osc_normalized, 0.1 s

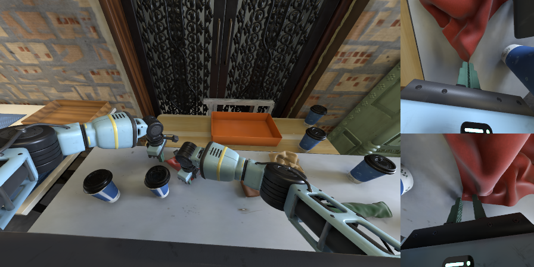R 461 65 13, 2 -2 -100, 87 -49 2, 24. L 532 219 65, -7 0 -100, -99 8 7, 2. Base. Head 3 45. Camera 160 4 630, 71 4 -71, 5 -100 0

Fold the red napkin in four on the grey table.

[0.000, 0.000, 0.000, 0.000, 0.000, 0.000, 0.56, 0.000, 0.000, 0.000, 0.000, 0.000, 0.000, 0.90, 0.000, 0.000, 0.000, 0.000, 0.000]
